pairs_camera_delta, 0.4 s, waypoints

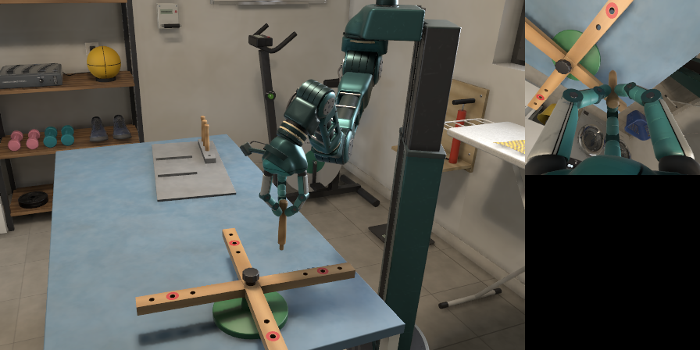R 44 72 1026, -2 92 40, 84 -20 50, 8, tips 0 -11 151, 11 6 151, -11 6 152. Base. Camera 673, 2 -92 -40

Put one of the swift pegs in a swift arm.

position x=+79 y=+22 z=-43 rotation rx=+0.0 ry=-7.2 rz=-3.3 grip=-3 thumb thumb_x=+0 thumb_y=+17 thumb_z=-10 index index_x=-22 index_y=-13 index_z=-15 middle middle_x=+24 middle_y=-14 middle_z=-17 | base forward=+0 left=+0 turn_left=+0.0
